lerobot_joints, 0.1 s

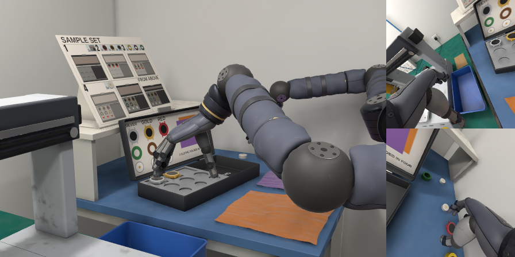R joints 63 118 -72 106 66 -62 58, 300 -693 84, -7 -5 -100, 52 -86 0, 59, tips 15 10 124, 24 84 126, 7 84 125, -10 41 66, -21 39 59. L joints 89 5 -70 85 55 -91 58, 572 -88 165, 0 0 -100, -97 26 0, 96, tips 15 12 123, 21 -106 124, 4 -106 125, -13 -107 122, -28 -104 102. Torso joints 597. Base. Camera 584 754 432, -3 -98 -20, -100 3 0
{"right_j1.pos": 62.9, "right_j2.pos": 117.9, "right_j3.pos": -71.8, "right_j4.pos": 106.0, "right_j5.pos": 66.0, "right_j6.pos": -61.7, "right_j7.pos": 58.1, "right_grip.pos": 61, "right_thumb_x.pos": 14.9, "right_thumb_y.pos": 10.1, "right_thumb_z.pos": 124.4, "right_index_x.pos": 24.2, "right_index_y.pos": 83.6, "right_index_z.pos": 125.6, "right_middle_x.pos": 6.6, "right_middle_y.pos": 83.9, "right_middle_z.pos": 125.4, "right_ring_x.pos": -9.6, "right_ring_y.pos": 40.6, "right_ring_z.pos": 65.7, "right_little_x.pos": -21.4, "right_little_y.pos": 39.1, "right_little_z.pos": 59.2, "left_j1.pos": 89.0, "left_j2.pos": 5.5, "left_j3.pos": -70.3, "left_j4.pos": 85.2, "left_j5.pos": 54.6, "left_j6.pos": -91.1, "left_j7.pos": 58.1, "left_grip.pos": 100, "left_thumb_x.pos": 15.1, "left_thumb_y.pos": 12.0, "left_thumb_z.pos": 123.1, "left_index_x.pos": 21.1, "left_index_y.pos": -105.7, "left_index_z.pos": 124.2, "left_middle_x.pos": 4.0, "left_middle_y.pos": -106.2, "left_middle_z.pos": 125.3, "left_ring_x.pos": -12.5, "left_ring_y.pos": -106.9, "left_ring_z.pos": 121.5, "left_little_x.pos": -28.1, "left_little_y.pos": -104.4, "left_little_z.pos": 102.2, "t1.pos": 597.0, "forward.pos": 0.0, "left.pos": 0.0, "turn_left.pos": 0.0}

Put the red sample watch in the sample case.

{"right_j1.pos": 62.1, "right_j2.pos": 117.7, "right_j3.pos": -74.1, "right_j4.pos": 102.7, "right_j5.pos": 64.6, "right_j6.pos": -61.7, "right_j7.pos": 62.8, "right_grip.pos": 61, "right_thumb_x.pos": 15.0, "right_thumb_y.pos": 10.6, "right_thumb_z.pos": 124.3, "right_index_x.pos": 24.2, "right_index_y.pos": 83.0, "right_index_z.pos": 125.6, "right_middle_x.pos": 6.6, "right_middle_y.pos": 83.3, "right_middle_z.pos": 125.5, "right_ring_x.pos": -9.7, "right_ring_y.pos": 40.3, "right_ring_z.pos": 65.1, "right_little_x.pos": -21.3, "right_little_y.pos": 39.1, "right_little_z.pos": 59.3, "left_j1.pos": 89.1, "left_j2.pos": 5.4, "left_j3.pos": -70.3, "left_j4.pos": 85.1, "left_j5.pos": 54.6, "left_j6.pos": -91.1, "left_j7.pos": 58.1, "left_grip.pos": 100, "left_thumb_x.pos": 15.1, "left_thumb_y.pos": 12.0, "left_thumb_z.pos": 123.1, "left_index_x.pos": 21.1, "left_index_y.pos": -105.7, "left_index_z.pos": 124.2, "left_middle_x.pos": 4.0, "left_middle_y.pos": -106.2, "left_middle_z.pos": 125.3, "left_ring_x.pos": -12.5, "left_ring_y.pos": -106.9, "left_ring_z.pos": 121.5, "left_little_x.pos": -28.1, "left_little_y.pos": -104.4, "left_little_z.pos": 102.2, "t1.pos": 597.1, "forward.pos": 0.0, "left.pos": 0.0, "turn_left.pos": 0.0}
